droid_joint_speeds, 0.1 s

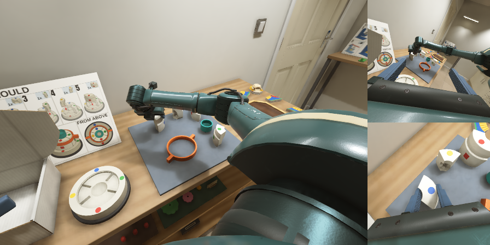R joints 64 43 -69 79 -145 92 83, 588 -388 76, 28 -52 -81, -79 -61 12, 37. L joints 17 25 -6 126 -84 67 -26, 390 60 278, 18 -98 -7, -96 -19 18, 110. Torso joints 438. Base. Camera 90 -60 516, 55 -54 -64, -70 -71 0

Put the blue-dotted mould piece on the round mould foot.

[0.03, 0.02, 0.01, 0.03, 0.02, 0.04, -0.01, 0.73, 0.00, 0.00, 0.00, 0.00, 0.00, 0.00, 0.00, 0.00, 0.000, 0.000, 0.000, 0.00]
